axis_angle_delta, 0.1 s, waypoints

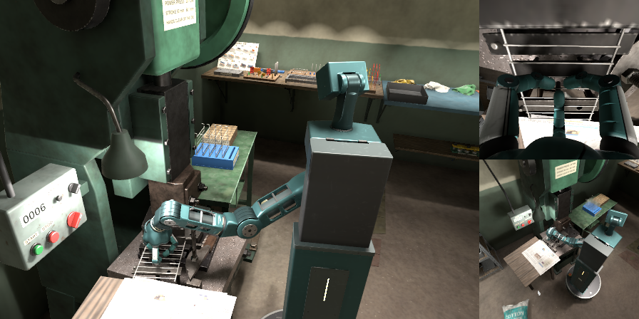R -82 572 852, 1 0 -100, -42 -91 -1, 16, tips 0 -16 136, 14 8 137, -15 9 137. Base. Camera -967 208 1754, 88 9 -47, 11 -99 3

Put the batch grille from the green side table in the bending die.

position: 0.0 0.0 0.9; rotation: 0.20 0.96 0.21 0.2; gripper: 1.9; thumb: 0.0 0.0 0.0; index: 0.1 0.0 0.1; middle: -0.1 0.1 0.1
base: 0.0 0.0 0.0
